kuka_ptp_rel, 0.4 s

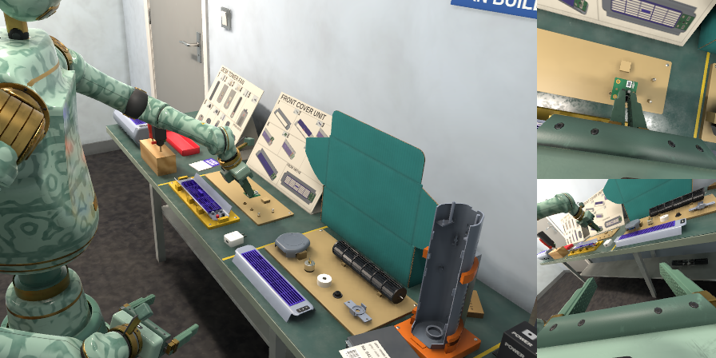R joints -33 33 2 102 -62 47 -116, 295 -255 74, 66 71 -25, 68 -71 -20, 110. L joints 52 37 -68 81 54 -78 -93, 572 268 71, 43 13 -89, 29 -96 0, 6. Torso joints 373. Base. Camera 279 -1115 814, 22 87 -44, 97 -24 2

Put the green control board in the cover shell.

L: PTP_REL {A1 -6.35, A2 4.21, A3 -1.47, A4 17.98, A5 -3.05, A6 -10.37, A7 15.12}
L: GRIP(3.7)
